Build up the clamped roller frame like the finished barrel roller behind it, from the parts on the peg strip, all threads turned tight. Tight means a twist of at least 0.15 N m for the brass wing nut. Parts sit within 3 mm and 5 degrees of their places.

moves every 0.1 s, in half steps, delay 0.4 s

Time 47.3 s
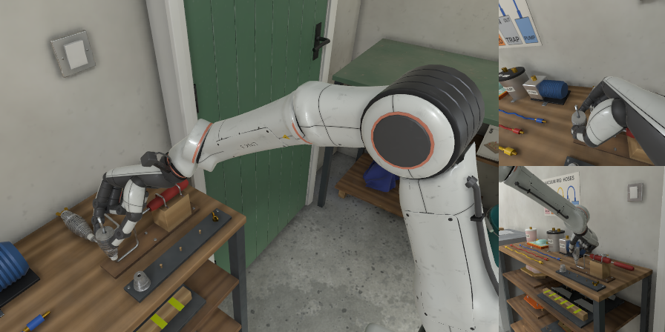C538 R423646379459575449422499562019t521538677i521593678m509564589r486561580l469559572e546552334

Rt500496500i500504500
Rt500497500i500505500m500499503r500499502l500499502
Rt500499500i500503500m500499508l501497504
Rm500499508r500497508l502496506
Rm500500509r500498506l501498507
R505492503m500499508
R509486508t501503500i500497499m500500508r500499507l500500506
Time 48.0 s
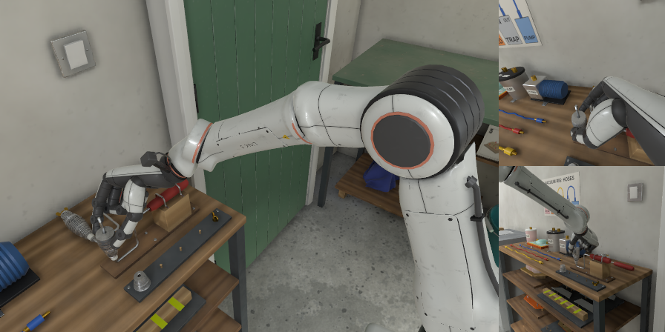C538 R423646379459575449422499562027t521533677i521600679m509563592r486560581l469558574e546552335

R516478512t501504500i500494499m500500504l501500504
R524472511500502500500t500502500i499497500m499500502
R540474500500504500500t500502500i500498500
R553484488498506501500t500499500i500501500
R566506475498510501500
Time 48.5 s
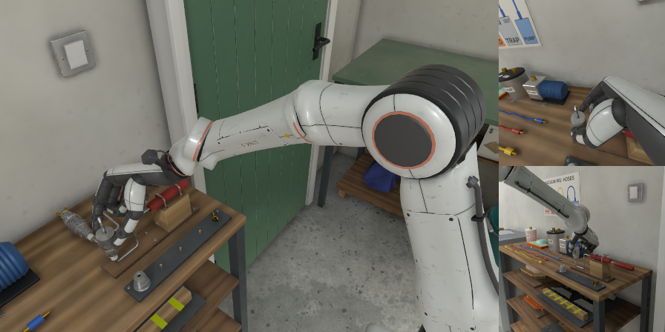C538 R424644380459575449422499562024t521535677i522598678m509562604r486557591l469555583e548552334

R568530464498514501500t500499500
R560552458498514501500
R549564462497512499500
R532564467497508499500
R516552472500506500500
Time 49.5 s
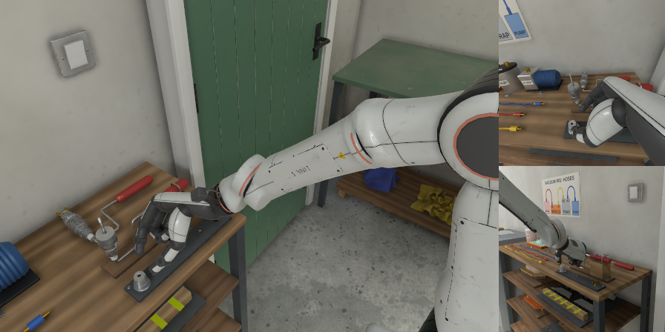C538 R445656370449574455433499575022t521536677i522596678m508562605r486557593l470556584e560546323

hold
hold
hold
hold
hold
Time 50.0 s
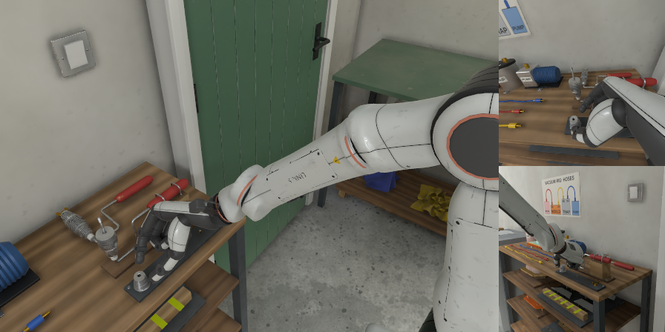C538 R445658369450574455433500575022t521536677i522596678m508562605r486557593l470556584e559546323

R500498500
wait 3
R499502498
R497506497
R494512494
R491514492
R491516490
R491516490501500502500
R491514492
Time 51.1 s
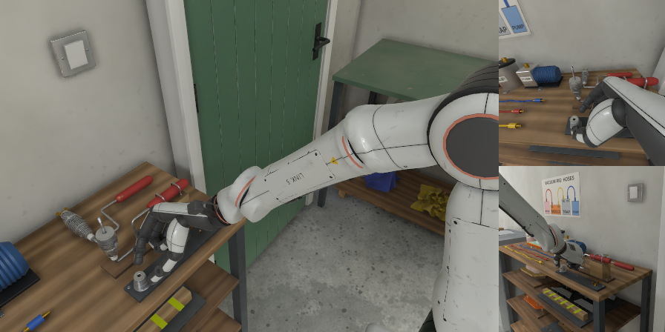C538 R443660368450574455433500575022t521536677i522596678m508562605r486557593l470556584e558547324

R494506495
R499502498
hold
R502498499
Rt500503500i500498500
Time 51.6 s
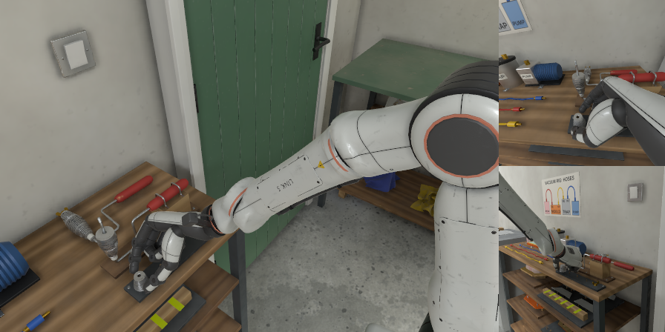C538 R441664366449574455433499575022t521536677i522596678m508562605r486557593l470556584e555548326

Rt500505500i500496500
Rt500505500i500496500
Rt500504500i500496500
Rt500504500i501495500
Rt500504500
Rt500504500i501495500
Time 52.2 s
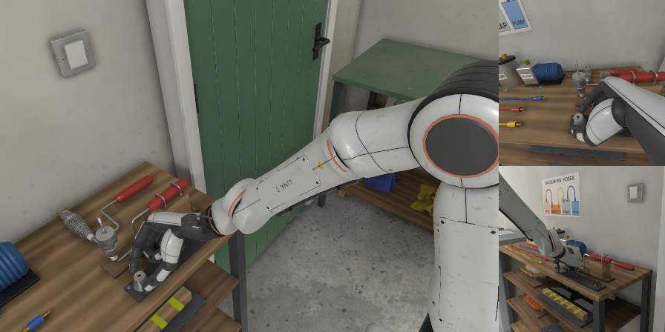C538 R441664366449574455433499575016t522540677i522594678m508561605r486557593l470556584e555548326

Rt500499500i500495500
Rt499501500i499499500
Rt500505498i500496498m500500499r500500499l500500499
Rt500511497i500494497m500500496r500500496l500500496
Rt501511497i500492497m501500495l501500496
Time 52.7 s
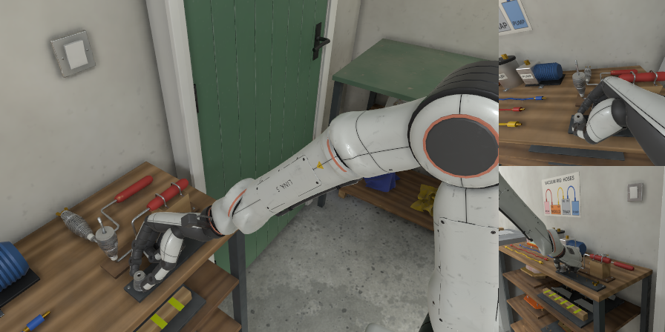C538 R441664366449574455433499575010t522543677i523589679m508561605r486557593l470556584e555548326

Rm501500495r500500496l501501496
R502492499i501492498m500500495r500500496l501501496
R502484499m500500496r500500496
R502470499m500500496r500501496l500501497
R500458500m500500496r500501496l500501497
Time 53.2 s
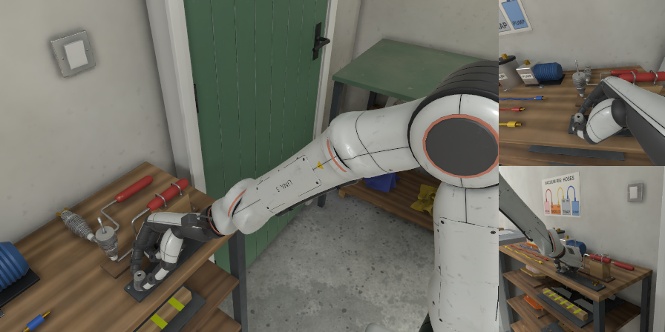C538 R441664366449574455433499575009t522545676i522588677m509562600r486557589l470556580e555548326

R500448500
R499440503t500509498m500500496r499501497l500501497
R494432506
R485426513500500500500m500501497r499502498l500501498
R473418521
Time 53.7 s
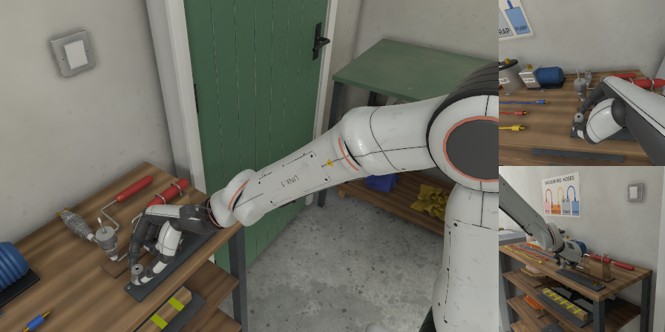C538 R441655366449574456434499575009t522545676i522588678m509562594r487558583l470558575e560546322

R465414528m500502498r500502498l500501499
R458416532
R454424535
R458446534501500502500
R463470528
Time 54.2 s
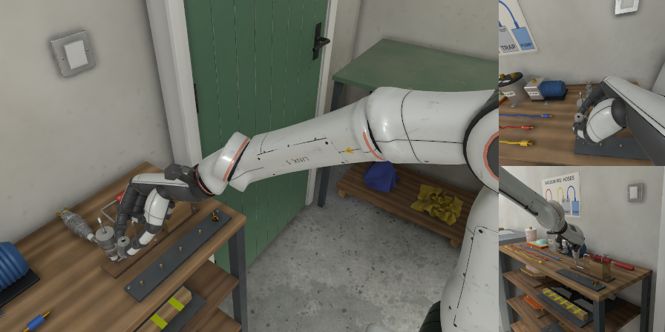C538 R435635370449574456434500575009t521545676i522588678m509563590r486560580l469559573e564545318

R473490521
R481502514
hold
hold
hold
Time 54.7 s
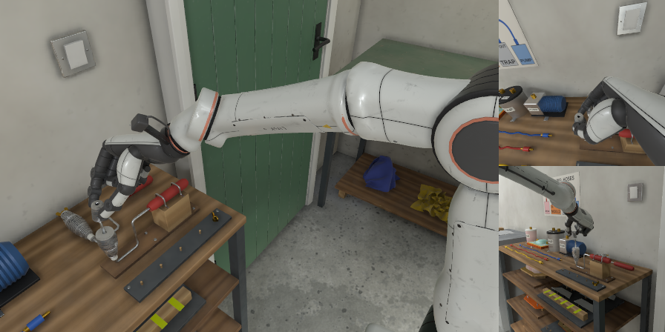C538 R424623378450574455433500574010t521545676i522588678m509564589r486560579l469560572e558547323

R502498499
hold
hold
hold
R502500499
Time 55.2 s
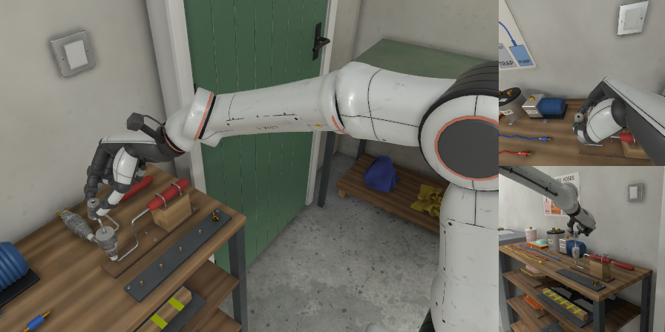C538 R423624379449574456434499575010t521545676i522588678m509564589r486560579l469560572e557547324

R502502499
R501506497
R501510497
R501516497
R502520499
R502528499
R502534499
R502538499
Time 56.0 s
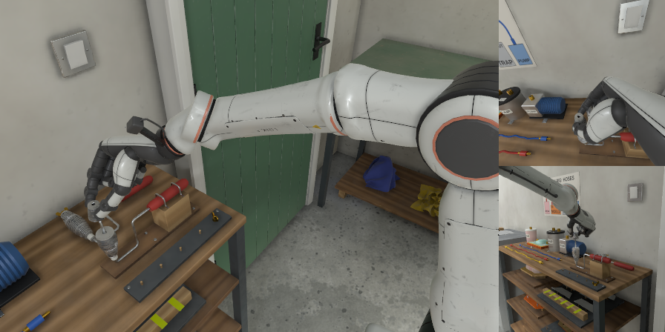C538 R423627379449574456434499575010t521545676i522588678m509564589r486560579l469560572e556547324

R502536499
R502522499
R502512499
hold
R502500499
